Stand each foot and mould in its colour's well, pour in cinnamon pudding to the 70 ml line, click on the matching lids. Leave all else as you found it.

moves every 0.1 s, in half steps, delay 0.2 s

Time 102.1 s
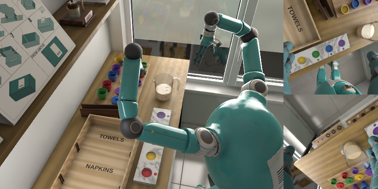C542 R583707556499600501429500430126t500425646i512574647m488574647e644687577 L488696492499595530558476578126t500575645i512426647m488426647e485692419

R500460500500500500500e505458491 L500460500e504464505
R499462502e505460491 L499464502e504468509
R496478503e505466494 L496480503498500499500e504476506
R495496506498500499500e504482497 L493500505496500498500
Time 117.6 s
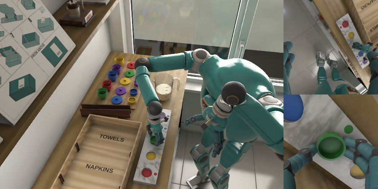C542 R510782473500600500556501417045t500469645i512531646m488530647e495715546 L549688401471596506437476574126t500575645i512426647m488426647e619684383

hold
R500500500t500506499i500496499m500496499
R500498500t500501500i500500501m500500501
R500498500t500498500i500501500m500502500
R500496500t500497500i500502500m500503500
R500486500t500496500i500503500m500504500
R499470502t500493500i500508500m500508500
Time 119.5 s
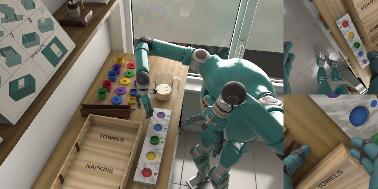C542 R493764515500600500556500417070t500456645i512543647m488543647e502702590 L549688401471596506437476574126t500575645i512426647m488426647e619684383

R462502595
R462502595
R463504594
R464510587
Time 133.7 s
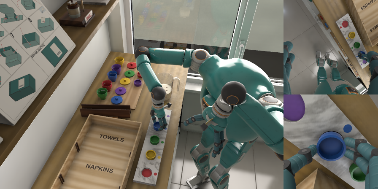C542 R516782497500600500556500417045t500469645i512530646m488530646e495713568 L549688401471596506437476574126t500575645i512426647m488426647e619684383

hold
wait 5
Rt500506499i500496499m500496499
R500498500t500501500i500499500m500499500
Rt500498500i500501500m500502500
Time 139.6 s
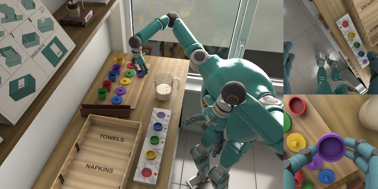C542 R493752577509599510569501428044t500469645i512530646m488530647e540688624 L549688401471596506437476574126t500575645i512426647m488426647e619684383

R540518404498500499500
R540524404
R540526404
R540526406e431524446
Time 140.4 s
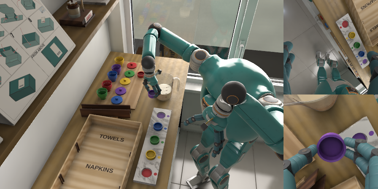C542 R511760535510599511570501428044t500469645i512530646m488530647e511698603 L549689401471596506437477574126t500575645i512426647m488426647e619684383

R531552426
R523556451
R512550477498500499500
R504530493e496510495
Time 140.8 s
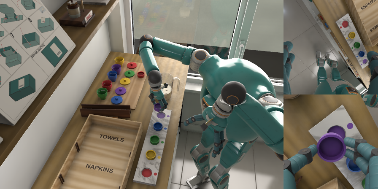C542 R518771519510599511569501428044t500469645i512530646m488530647e501706587 L549689401471596506437476574126t500575645i512426647m488426647e619684383

Re500496500
hold
hold
R511514510497500501500
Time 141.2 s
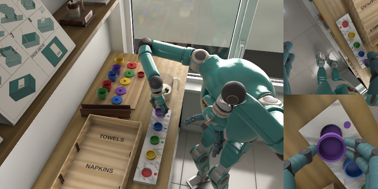C542 R518775519510599510569500428044t500469645i512530646m488530647e500708586 L549688401471596506437476574126t500575645i512426647m488426647e618684383

R520526517497500505500
R515528514
R504526505
R500522500
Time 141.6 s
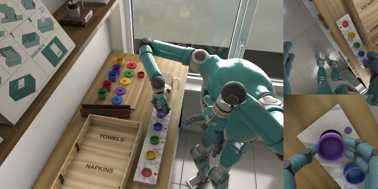C542 R521780521508599509569501428044t500469645i512530646m488530647e501709588 L549688401471596506437476574126t500575645i512426647m488426647e618684383

R500518500
R500510500
hold
hold
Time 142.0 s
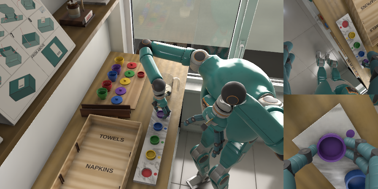C542 R521782521508599509569501428044t500469645i512530646m488530646e500711588 L549688401471596506437476574126t500575645i512426647m488426647e618684383

hold
R500500500t500506499i500496499m500495499
R500498500t500499500i500499500m500499500
Rt500499500i500502500m500502500
R500496500t500498500i500503500m500503500
R500486500t500497500i500504500m500504500
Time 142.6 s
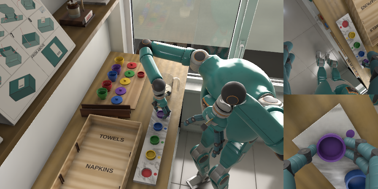C542 R521782521508599509569501428047t500467645i512531646m488531647e500711588 L549689401471596506437476574126t500575645i512426647m488426647e618684383

R500470500t500492500i500508500m500508500
R498440504499500502500t500490500i500510500m500510500
R497414510t500492500
R493404523497500501500i500505500m500505500
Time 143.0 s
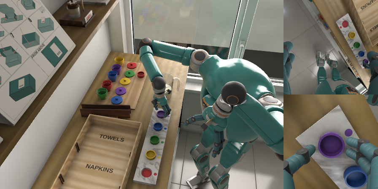C542 R521772521507599508569501428064t500459645i512540646m488540647e501707589 L549688401471596506437476574126t500575645i512426647m488426647e618684383

R488404537496500503500
R482414556496500503500
R479428572
R473446587499500502500
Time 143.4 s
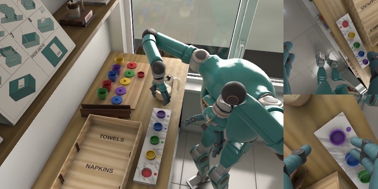C542 R519754529505600506569501428070t500456645i512543646m488543647e510696601 L549688401471596506437476574126t500575645i512426647m488426647e618684383

R469464596498500504500
R468482601498500504500
R467492604498500504500
R467498604498500504500e601484552
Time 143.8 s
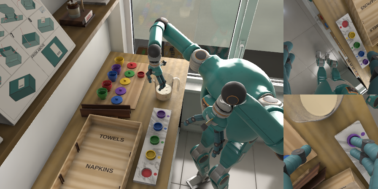C542 R511746553503600503569500428070t500456645i512543646m488543647e531690620 L549688401471596506437476574126t500575645i512426647m488426647e619684383

R466500606498500504500e593492541
R467500604498500504500
R467500604498500504500
R467500604
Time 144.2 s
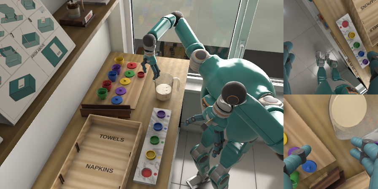C542 R505745573501600501569500428070t500456645i512543646m488543647e552687629 L549688401471596506437476574126t500575645i512426647m488426647e619684383

R467502607500500504500
R468504602498500504500e538504508
R468510601498500504500e525508508
R469526599498500504500e517506506
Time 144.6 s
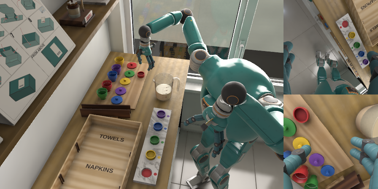C542 R497746596499600498569500428070t500456645i512543646m488543647e564686632 L549688401471596506437476574126t500575645i512426647m488426647e619684383

R472546589e507506504
R480570570498498504500
R485584546
R493578528500500504500
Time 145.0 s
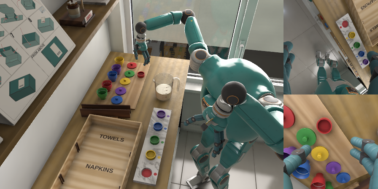C542 R491756615497600496569499428070t500456645i512543646m488543647e566688633 L549689401471596506437476574126t500575645i512426647m488426647e619684383

R496564512
R499534502499500502500
R501510498
hold
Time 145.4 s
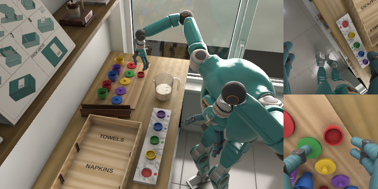C542 R490770618495600495569500428070t500456645i512543646m488543647e563689633 L549688401471596506437476574126t500575645i512426647m488426647e619684383

hold
R500500500
hold
R501514498t500505500i500495500m500495500
R503536495
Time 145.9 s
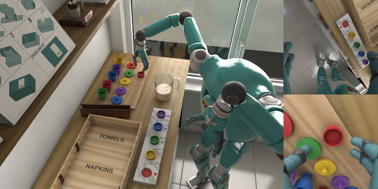C542 R490770618495600495569500428070t500456645i512543646m488543647e564689633 L549688401471596506437476574126t500575645i512426647m488426647e619684383

R502550492t500505500i500495500m500495500
R501550494t500505500i500495500m500495500
R501540498t500505500i500495500m500495500
R502526501t500505500i500495500m500495500
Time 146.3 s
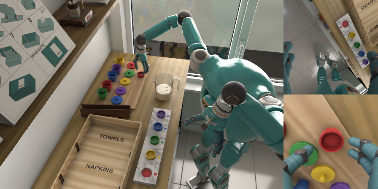C542 R490780617495600495569500428057t500462645i512537646m488537647e560689632 L549688401471596506437476574126t500575645i512426647m488426647e619684383

R500514500t500505500i500495500m500495500
Rt500505500i500495500m500495500
R500500500t500505500i500495500m500495500
Rt500501500i500499500m500495500
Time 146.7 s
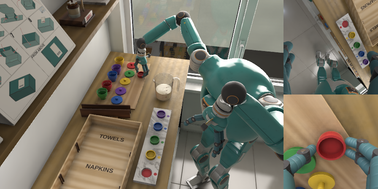C542 R490783617495600495569500428047t500468646i512531647m488531647e559690632 L549688401471596506437476574126t500575645i512426647m488426647e619684383

R500492500t500504499i500498499m500497499
R500480500t500509498i500494499m500495499e512504504
R501464485t500513497i500492498m500493498
R502452456m500492498
R503454429i500491498m500491498
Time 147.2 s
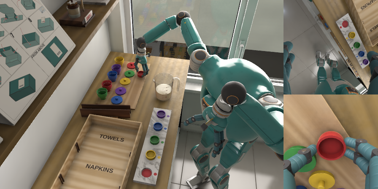C542 R490778616495600495569500428045t500469645i512531646m488531647e561690633 L549688401471596506437476574126t500575645i512426647m488426647e618684383

R503468407
R502480395
R502486391e459506492
R503488389e449510490
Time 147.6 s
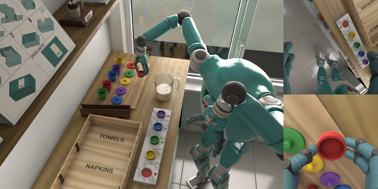C542 R491771600495600496569500428044t500469645i512531646m488530646e558688631 L549688401471596506437476574126t500575645i512426647m488426647e619684383

R503488389e441508483
R503488389e433508477
R502488391
R504488392
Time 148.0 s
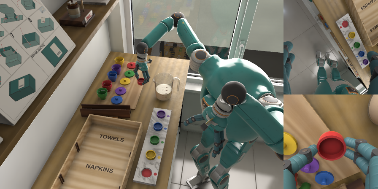C542 R492768572495600496569501428044t500469645i512531646m488530646e544690628 L549689401471596506437477574126t500575645i512426647m488426647e618684383

R504488392
R503488389497500501500
R504488392
R504488392
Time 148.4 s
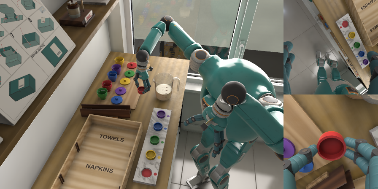C542 R493765548495600496569501428044t500469645i512531646m488530646e527693618 L549688401471596506437477574126t500575645i512426647m488426647e618684383

R504488392e427506420
R504488392498500499500e433502412
R504488392e440504406
R504488392e447506405
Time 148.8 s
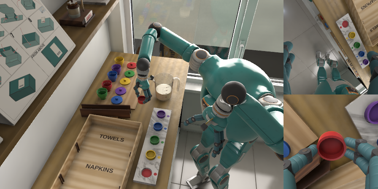C542 R494763527495600496569501428044t500469645i512531646m488530646e510695600 L549688401471596506437477574126t500575645i512426647m488426647e618684383

R505488390e456502398
R505488390
R503490394
R503488394
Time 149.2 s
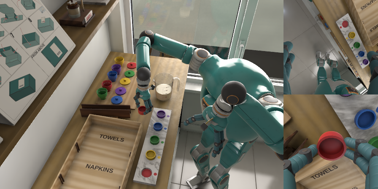C542 R495760500495600496569500428044t500469645i512531646m488530646e500695577 L549688401471596506437476574126t500575645i512426647m488426647e619684383

R504486392
R505486390e499496394
R504488392e507494395
R503488394
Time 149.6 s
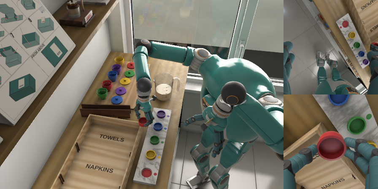C542 R496757476495600496569500428044t500469645i512531646m488530646e497696553 L549688401471596506437477574126t500575645i512426647m488426647e619684383

R504488392
R504488392
R504492392
R503504394
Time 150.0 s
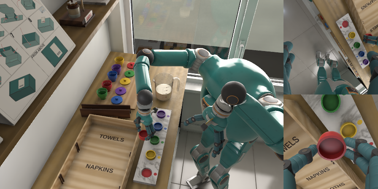C542 R496754455495600496569500428044t500469645i512531646m488530646e502697529 L549688401471596506437477574126t500575645i512426647m488426647e619684383

R503524398
R502550413e557534406
R502576436e550544429
R500580462e532548456
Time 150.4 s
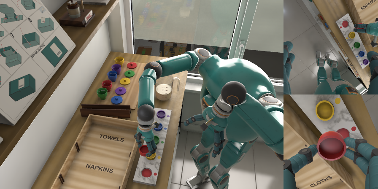C542 R498759430496600496570500428044t500469645i512531646m488530646e514703506 L549688401471596506437477574126t500575645i512426647m488426647e619684383

R498570483
R497548496
R498520499
hold
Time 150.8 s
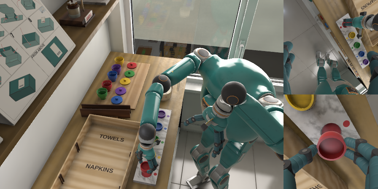C542 R498773425495600495569500428044t500469645i512531646m488530646e519712500 L549689401471596506437477574126t500575645i512426647m488426647e619684383

hold
hold
R504514505
R508526506502500501500
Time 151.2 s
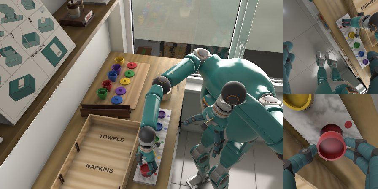C542 R498775424495600495569500428044t500469645i512531646m488530646e519712500 L549688401471596506437476574126t500575645i512426647m488426647e619684383

R504528505
R502524501
R502522501
R502518501
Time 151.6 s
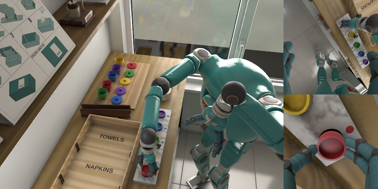C542 R499780425494600496569501428044t500469645i512531646m488530646e518715501 L549688401471596506437476574126t500575645i512426647m488426647e619684383

R500510500
hold
hold
hold
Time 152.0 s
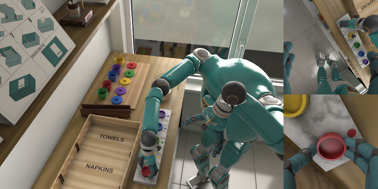C542 R499782425494600496569501428044t500469645i512530646m488530646e518716501 L549688401471596506437476574126t500575645i512426647m488426647e619684383

R500500500t500509498i500494499m500493499
R500498500t500503500i500498500m500498500
Rt500499500i500501500m500501500
R498496499t500498500i500502500m500502500
R498486499t500497500i500503500m500503500
R499470502500502500500t500496500i500504500m500504500
R494442512500512500500t500488500i500512500m500511500
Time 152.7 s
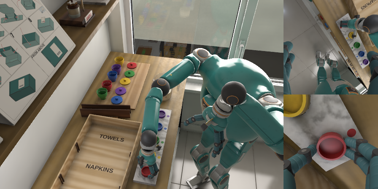C542 R499781425494600496569501428049t500466646i512533646m488533647e518715501 L549688401471596506437476574126t500575645i512426647m488426647e619684383

R486422527500522500500t500486500i500513500m500514500e476446528
R473430553500530500500i500511500e459446553
R462450577500536500500e447460576
R453472591498538499500e446474587
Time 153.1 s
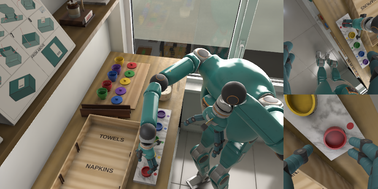C542 R497768430494600496561501420072t500455646i512544646m488544647e512706508 L549689401471596506437476574126t500575645i512426647m488426647e618684383

R450490598499538497500e452482592
R451500601501538498500
R452500597501536498500
R450498598500536500500
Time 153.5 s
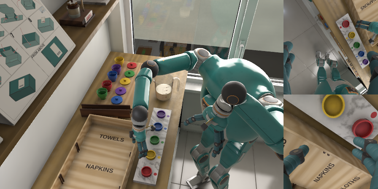C542 R485763453493600498532500405079t500452646i512547646m488547647e501701528 L549688401471596506437476574126t500575645i512426647m488426647e619684383

R450500598502538501500e482490583
R449500600503538499500e488488579
R451496596501536498500e492492577
R450498598500538500500e496494579
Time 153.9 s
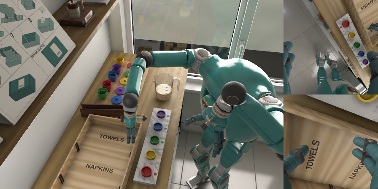C542 R474763475493600500504500400079t500452646i512547646m488547647e497699547 L549688401471596506437476574126t500575645i512426647m488426647e619684383

R451500599500538500500e499498576
R451500599500538500500e504496572
R450498598500536500500
R451498596500536500500
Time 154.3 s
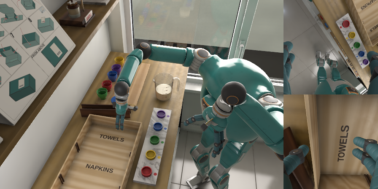C542 R464763494493600501478500402079t500452646i512547646m488547647e497698564 L549688401471596506437476574126t500575645i512426647m488426647e619684383

R450498598502538501500
R450498598502538501500
R451498601500538500500e512498547
R451498599500536500500e510496537
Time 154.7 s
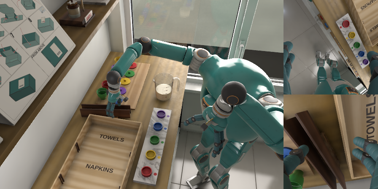C542 R453762516494600503451500413079t500452646i512547646m488547647e499699577 L549688401471596506437476574126t500575645i512426647m488426647e619684383

R450498598500536500500e510498532
R451500599500538500500
R451500599502538501500
R450500598502538501500
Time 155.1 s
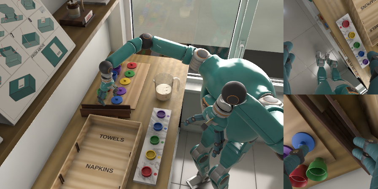C542 R442762537495600504428500430079t500452646i512547646m488547647e501699585 L549689401471596506437476574126t500575645i512426647m488426647e618684383

R455508592500536500500
R465520572500528500500
R475528548502522501500
R486520522
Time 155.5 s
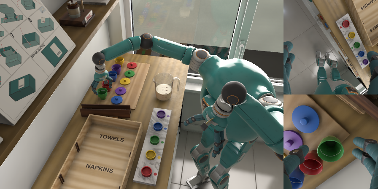C542 R431764560497600505411500455079t500452646i512547646m488547647e501702586 L549688401471596506437476574126t500575645i512426647m488426647e618684383

R495506506
R500500500
hold
hold
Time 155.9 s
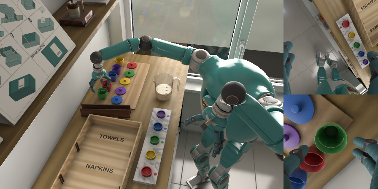C542 R429767563497600506409500459079t500452646i512547646m488547647e501703586 L549688401471596506437476574126t500575645i512426647m488426647e618684383

R500500500500502500500
R501510498t500506500i500495500m500495500
R502528496
R500536496i500495500m500495500e498506495
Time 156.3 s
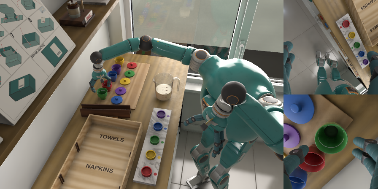C542 R429767563497600506408500460079t500452646i512547646m488547647e501704586 L549688401471596506437476574126t500575645i512426647m488426647e618684383

R499532497t500504500i500495500m500495500
R500522500t500504500i500495500m500495500
R502516501t500504500i500495500m500495500
R500506500t500505500i500495500m500495500
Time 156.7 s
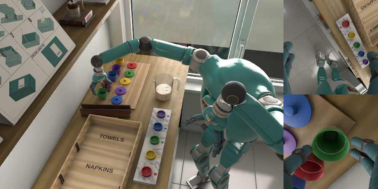C542 R429774562497600506408500460066t500458646i512541646m488541647e500706585 L549688401471596506437476574126t500575645i512426647m488426647e619684383

Rt500501500i500495500m500495500
R500494500i500499500m500499500
R500480500t500506499i500497500m500497500
R502456496t500511498i500494499m500495499
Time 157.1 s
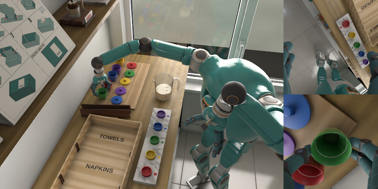C542 R429775562497600506408500460060t500460646i512538647m488537647e500706585 L549688401471596506437476574126t500575645i512426647m488426647e619684383

R505430494t500513498i500492499m500492499
R517416480500502500500
R535418462500504500500i500490499m500490499
R551436445500504500500
